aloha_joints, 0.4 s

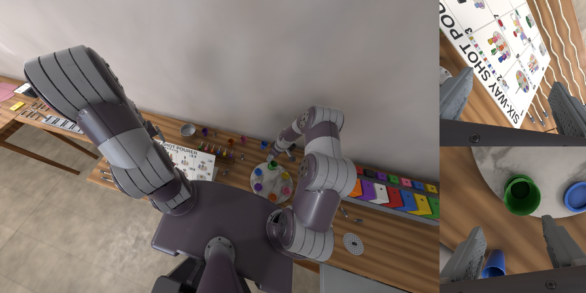R joints -1 52 27 83 -1 18 -54, 466 -183 102, 0 0 -100, -83 56 -1, 70. L joints 52 1 24 121 -1 33 0, 236 412 332, 0 1 -100, -78 63 1, 94. Torso joints 873. Base. Camera 5 20 911, 47 14 -87, 29 -96 0
[0.899, 0.024, 0.424, 2.114, -0.011, 0.569, 0.005, 1.00, -0.016, 0.903, 0.467, 1.453, -0.013, 0.314, -0.942, 0.75, 0.873, 0.000, 0.000, 0.000]

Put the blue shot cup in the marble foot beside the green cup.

[0.900, 0.024, 0.424, 2.115, -0.010, 0.569, 0.003, 1.00, -0.082, 1.071, 0.309, 1.187, 0.000, 0.572, -0.617, 0.75, 0.873, 0.000, 0.000, 0.000]
